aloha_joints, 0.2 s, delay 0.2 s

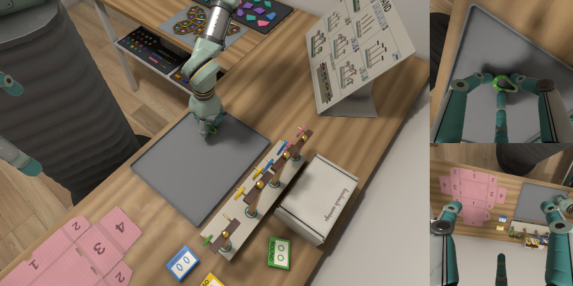R joints 106 10 -84 92 -116 122 132, 452 23 436, 0 0 -100, 0 100 0, 142, tips 0 -82 147, 71 41 147, -71 41 147. L joints 52 70 -98 114 74 -67 -28, 310 385 21, 0 0 -100, 19 98 0, 37, tips 0 26 147, 23 -13 147, -23 -13 147. Torso joints 496. Base. Camera 742 191 690, -46 23 -86, 50 87 -3
[0.900, 1.228, -1.704, 1.984, 1.294, -1.170, -0.484, 0.26, 0.000, 0.026, 0.147, 0.023, -0.013, 0.147, -0.023, -0.013, 0.147, 1.852, 0.170, -1.460, 1.600, -2.020, 2.125, 2.305, 1.00, 0.000, -0.082, 0.147, 0.071, 0.041, 0.147, -0.071, 0.041, 0.147, 0.496, 0.000, 0.000, 0.000]

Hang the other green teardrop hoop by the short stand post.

[0.899, 1.228, -1.704, 1.984, 1.294, -1.168, -0.486, 0.18, 0.000, 0.021, 0.147, 0.016, -0.010, 0.147, -0.019, -0.010, 0.147, 1.852, 0.170, -1.461, 1.599, -2.020, 2.125, 2.304, 1.00, 0.000, -0.082, 0.147, 0.071, 0.041, 0.147, -0.071, 0.041, 0.147, 0.496, 0.000, 0.000, 0.000]
